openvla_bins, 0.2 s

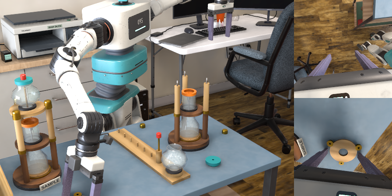R -205 318 1227, -18 96 22, 66 28 -70, 125. L 363 -311 2074, 2 92 39, -85 22 -48, 100. Base. Camera 779, -2 -92 -39

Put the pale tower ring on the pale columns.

128 128 128 128 128 128 201 128 128 128 128 128 128 198 128 128 128
